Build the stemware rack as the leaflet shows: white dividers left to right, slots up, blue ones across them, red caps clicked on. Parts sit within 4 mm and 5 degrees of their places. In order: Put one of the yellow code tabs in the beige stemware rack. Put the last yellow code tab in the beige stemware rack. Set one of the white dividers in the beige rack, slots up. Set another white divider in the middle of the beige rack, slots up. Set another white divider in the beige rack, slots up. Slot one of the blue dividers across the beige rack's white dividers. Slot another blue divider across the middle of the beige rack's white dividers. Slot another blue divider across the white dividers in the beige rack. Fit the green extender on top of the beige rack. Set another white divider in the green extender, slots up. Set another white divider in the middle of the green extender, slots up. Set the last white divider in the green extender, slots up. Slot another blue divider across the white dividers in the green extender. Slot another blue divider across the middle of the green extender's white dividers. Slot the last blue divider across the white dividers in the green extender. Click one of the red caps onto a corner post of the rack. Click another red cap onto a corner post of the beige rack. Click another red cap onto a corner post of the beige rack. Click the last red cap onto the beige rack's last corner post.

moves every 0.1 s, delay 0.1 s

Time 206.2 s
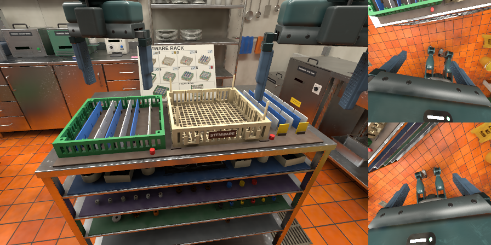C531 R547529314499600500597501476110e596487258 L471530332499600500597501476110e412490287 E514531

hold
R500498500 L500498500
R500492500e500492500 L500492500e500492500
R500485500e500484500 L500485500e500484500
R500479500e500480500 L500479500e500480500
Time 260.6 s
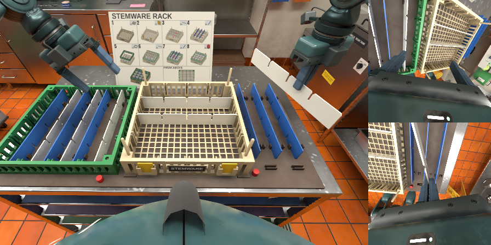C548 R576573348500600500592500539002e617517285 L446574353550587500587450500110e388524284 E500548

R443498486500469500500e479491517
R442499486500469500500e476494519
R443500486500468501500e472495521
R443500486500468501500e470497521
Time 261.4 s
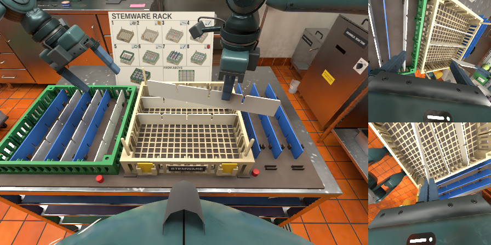C548 R525572335501600500519500598002e592512302 L446574353550587500587450500110e388524284 E500548

R481535495500489503500
R493542498500496503500
R499534500500499503500
R501521500e503508501
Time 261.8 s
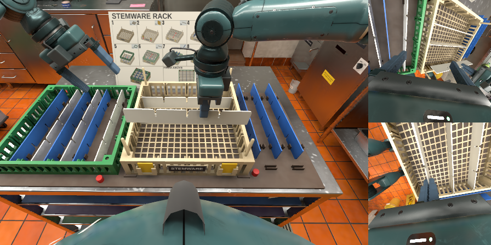C548 R515588333497600500500500600002e586522307 L446574353550587500587450500110e388524284 E500548

R501510500
R500503500
hold
hold
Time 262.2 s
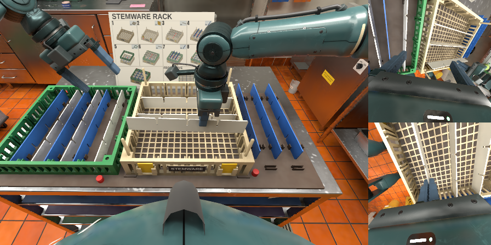C548 R515592333496600500500500600002e586522307 L446574353550587500587450500110e388524284 E500548

R500503500
R500506500
R500507500
R501506500
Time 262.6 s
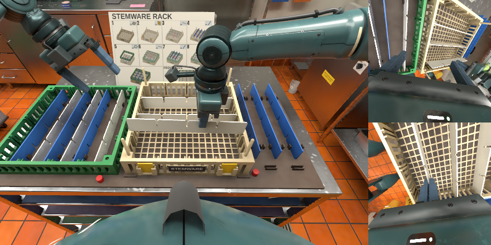C548 R515594333496600500500500600002e586523308 L446574353550587500587450500110e388524284 E500548

R502505500
R502504500
R501504500500501499500
R500505500500501498500
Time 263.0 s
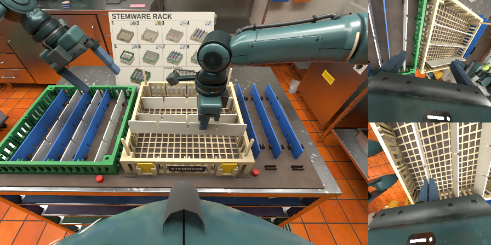C548 R516597333497600500501500600002e586524308 L446574353550587500587450500110e388524284 E500548

R499507500500500498500
R499510500500500498500
R500513500500500498500
R500515500
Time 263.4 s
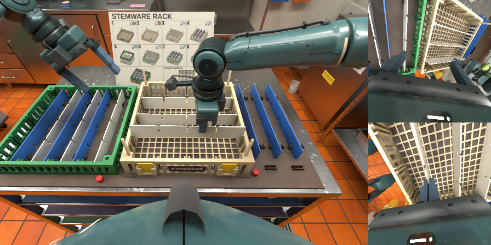C548 R515600333500600500501500600002e584526309 L446574353550587500587450500110e388524284 E500548

R499516500
R499516500
R500511500
R500507500
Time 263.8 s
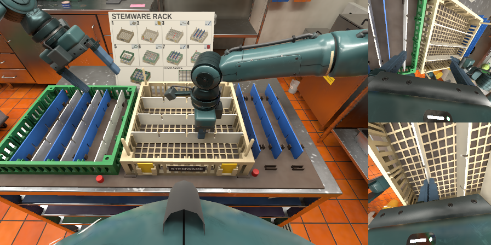C548 R515607333501600500501500600002e583529310 L446574353550587500587450500110e388524284 E500548

hold
hold
hold
R500500500500500500513
hold
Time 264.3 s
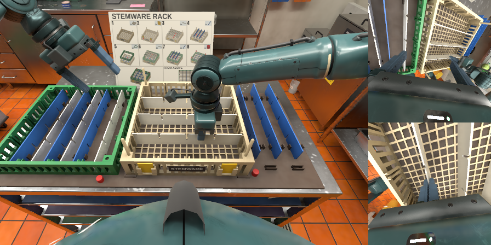C548 R515608333500600500501500600002e582530310 L446574353550587500587450500110e388524284 E500548

hold
hold
hold
hold
R500492500e500492499
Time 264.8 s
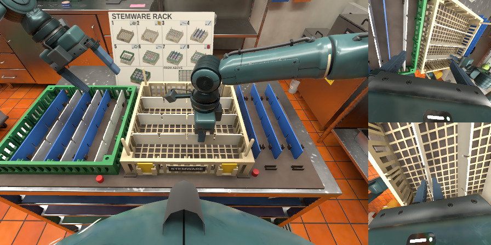C548 R515608333500600500501500600015e582530310 L446574353550587500587450500110e388524284 E500548

R501484500500501500500
R504475501500505500500
R509470504500510500500
R517478509500518500500
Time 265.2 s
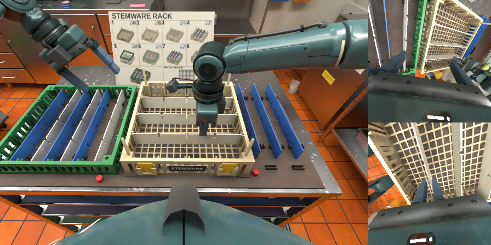C548 R517598334500600500509500600015e585524308 L446574353550587500587450500110e388524284 E500548

R525490512500525500500
R529496514500530500500e519495491
R531499515500532500500e518495491
R532500516500533500500e517497491
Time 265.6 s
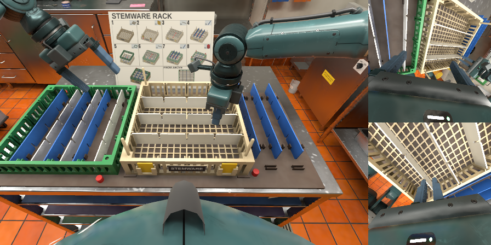C548 R528595339500600500545500589015e591523305 L446574353550587500587450500110e388524284 E500548

R532500516500533500500
R532500515500533500500
R532500515500533500500
R532500515500534500500
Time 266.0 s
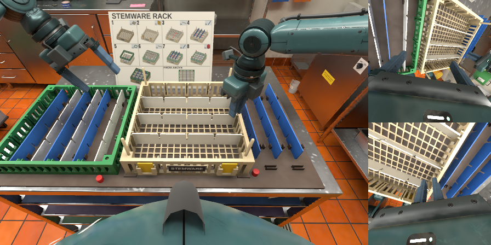C548 R542595346500600500583500556015e599522302 L446574353550587500587450500110e388524284 E500548

R531501515500533500500e510499493
R528503514500529500500
R523505512500524500500
R515517507500516499500
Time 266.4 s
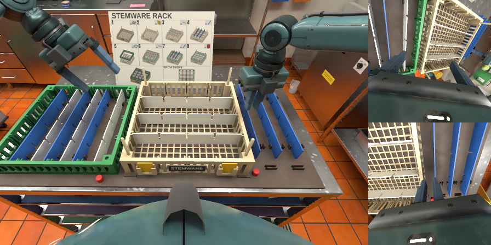C548 R555596352500600500599500511015e604523298 L446574353550587500587450500110e388524284 E500548

R508528504500508499500
R504527502500503500500
R501519500
R500510499
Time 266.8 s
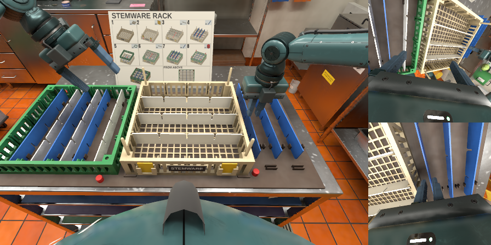C548 R558607354500600500600500500015e604528299 L446574353550587500587450500110e388524284 E500548

R500503500
hold
hold
R500507500
R500514500e497504503
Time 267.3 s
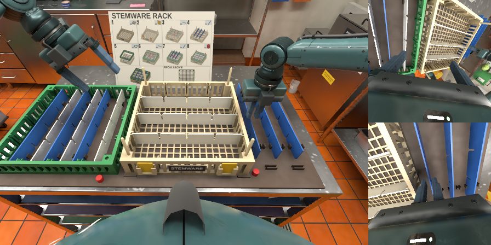C548 R559607354500600500600500500015e604529299 L446574353550587500587450500110e388524284 E500548

R500517500e496503503
R499515500e497504502
R499509500e499505501
R500503500
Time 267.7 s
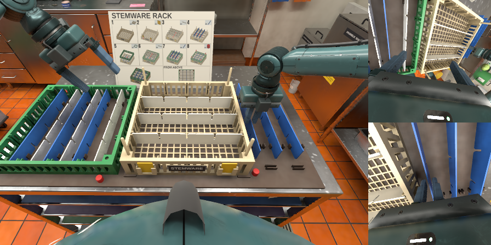C548 R558614354500600500600500500015e603531300 L446574353550587500587450500110e388524284 E500548

hold
R500500500500501500485
hold
hold
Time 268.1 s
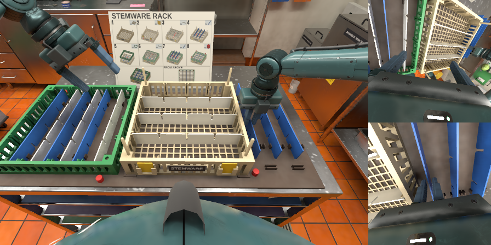C548 R558615354500600500600500499008e603532300 L446574353550587500587450500110e388524284 E500548

hold
hold
hold
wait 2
R500493500
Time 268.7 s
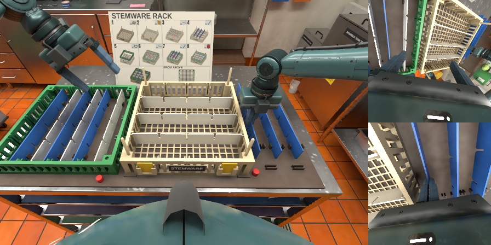C548 R558615354500600500600500499002e603532301 L446574353550587500587450500110e388524284 E500548

R500483500
R500468500
R500454500
R500446500e504474492
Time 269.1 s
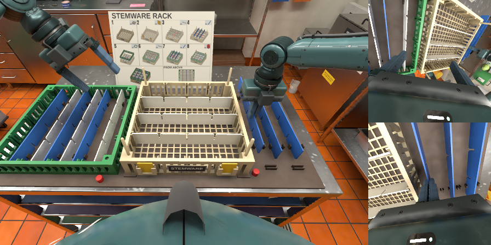C548 R558604354500600500600500499002e604528299 L446574353550587500587450500110e388524284 E500548

R499443499
R494444499
R487450498
R472464497e483481505
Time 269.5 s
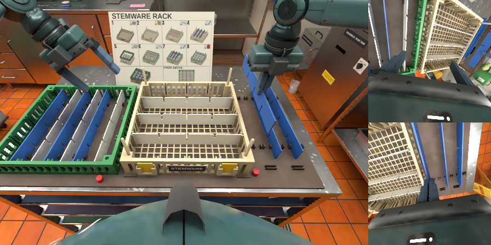C548 R556580353500600500600500499002e605518296 L446574353550587500587450500110e388524284 E500548

R457478495e475485511
R447490493e469490515
R442498492e465493516
R441501492e462496516
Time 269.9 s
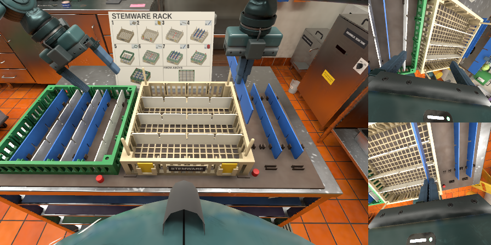C548 R537571351500600500600500499002e595511300 L446574353550587500587450500110e388524284 E500548

R441500492e459497514
R442500492e457498512
R442500492e455500510
R442500492e452500507
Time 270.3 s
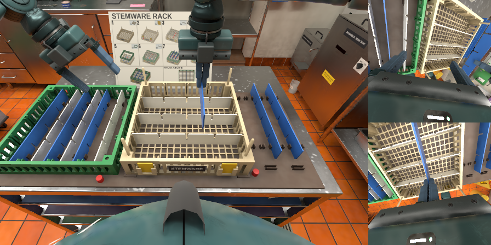C548 R507571346500600500600500499002e571510308 L446574353550587500587450500110e388524284 E500548

R444502492
R453511493501499500500
R464523495502499500500
R480535498503500501500
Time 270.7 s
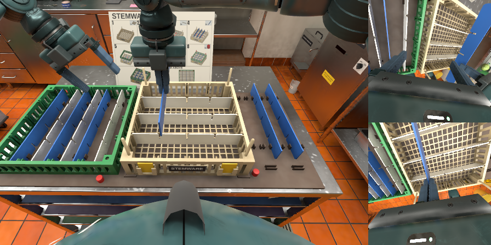C548 R488575343501600500600499500002e556512309 L446574353550587500587450500110e388524284 E500548

R493542500503500501500e495516504
R500535500
R501521500502500500500
R500509500
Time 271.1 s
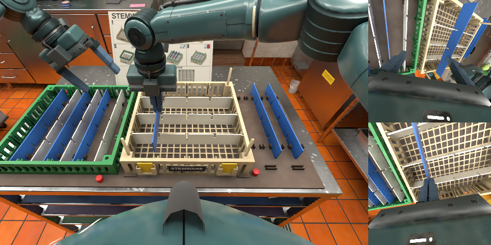C548 R484590343500600503600500500002e551519310 L446574353550587500587450500110e388524284 E500548

R500503500
hold
hold
R500503500
R500506500
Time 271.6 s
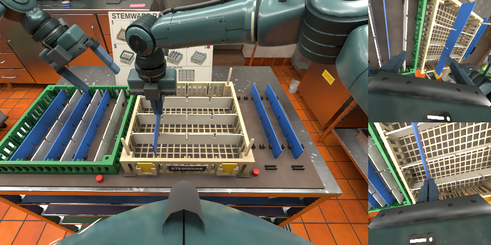C548 R484592343500600505600500500002e551520311 L446574353550587500587450500110e388524284 E500548

R500507500
R500506500
R500504499
R500504498
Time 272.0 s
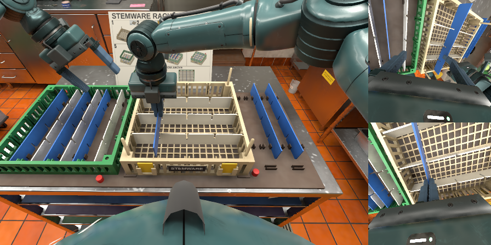C548 R484595343500600504600500500002e550521311 L446574353550587500587450500110e388524284 E500548

R500504499499500500500
R500504500498500500500
R500507501497500500500
R500510501
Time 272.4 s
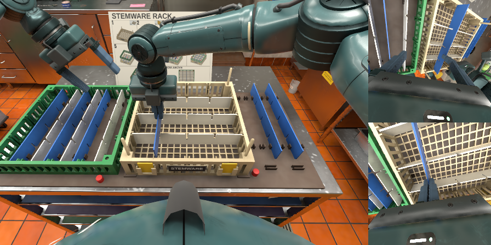C548 R484597343500600503600500500002e550523311 L446574353550587500587450500110e388524284 E500548

R500513501499500500500
R500516501
R500516501
R500515500
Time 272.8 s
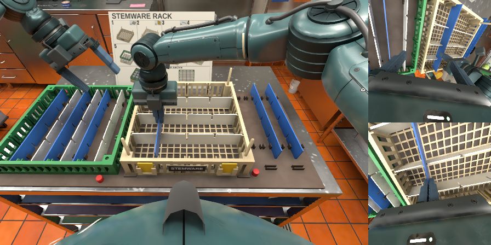C548 R484602343500600501600500500002e549527312 L446574353550587500587450500110e388524284 E500548

R500511500
R500507500
R500504500e497499500
hold
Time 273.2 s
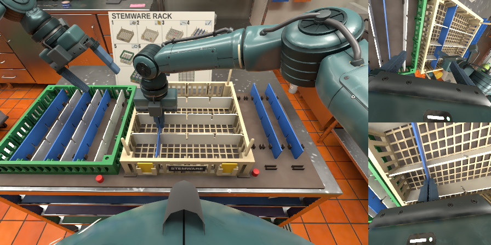C548 R484607343500600501600500500002e549530312 L446574353550587500587450500110e388524284 E500548

R500500500500500500500
R500500500
R500500500500500500513
hold
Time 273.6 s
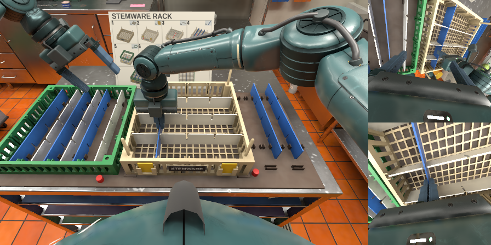C548 R484608343500600500600500500003e548530312 L446574353550587500587450500110e388524284 E500548

hold
hold
hold
hold
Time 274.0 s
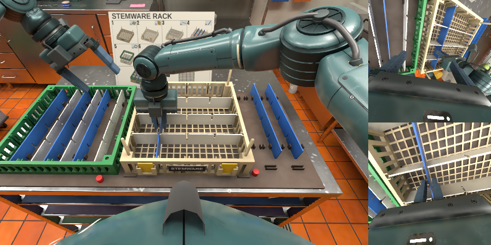C548 R484608343500600500600500500015e548530312 L446574353550587500587450500110e388524284 E500548

R500492500
R502483500
R509475501
R519471502
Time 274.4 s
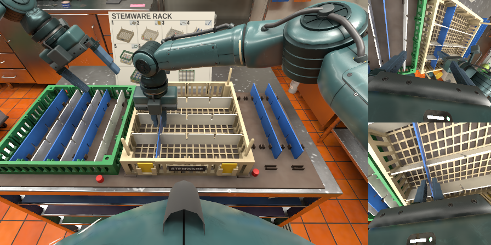C548 R485604343500600500600500500015e549528312 L446574353550587500587450500110e388524284 E500548

R535481504e533483499
R549494506e543489498
R557502507e549495496
R560504507e549497493
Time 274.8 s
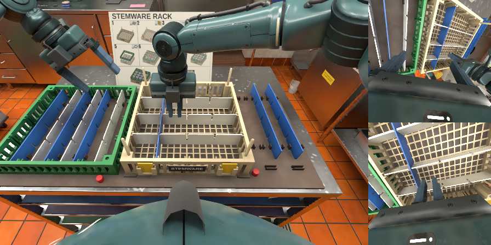C548 R499596345500600501600500500015e563521312 L446574353550587500587450500110e388524284 E500548

R560504507
R560505506
R559505506
R559505507e539501483
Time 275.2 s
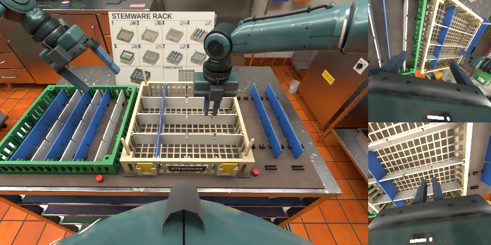C548 R526598348500600501600500500015e585521308 L446574353550587500587450500110e388524284 E500548

R560505507e535500482
R560505507
R559505507
R556505507
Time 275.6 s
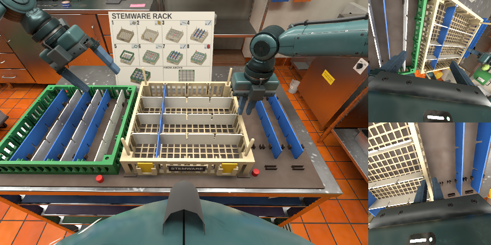C548 R553600351500600500600500500015e602522300 L446574353550587500587450500110e388524284 E500548

R544506505
R531509503e511503491
R516513502500500500500
R505514501
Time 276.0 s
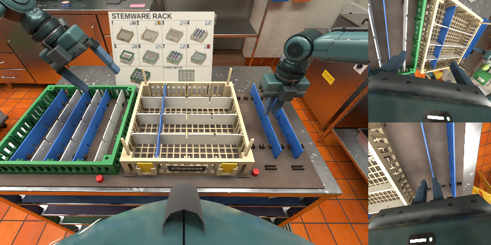C548 R574604354500600500600500500015e611526293 L446574353550587500587450500110e388524284 E500548

R500510501
hold
R500500500
hold
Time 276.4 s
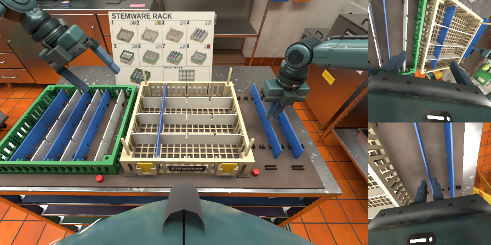C548 R574608354500600500600500500015e611527294 L446574353550587500587450500110e388524284 E500548

R500501500
R500507500
R500514499
R500517500
R500516500
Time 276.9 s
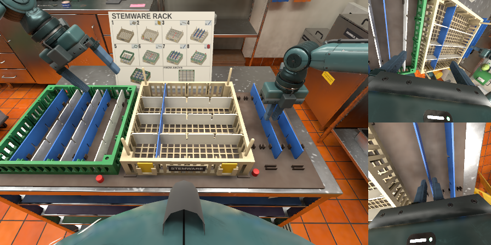C548 R574612354500600500600500500015e611530295 L446574353550587500587450500110e388524284 E500548

R500509500
hold
hold
R500500500500500500485
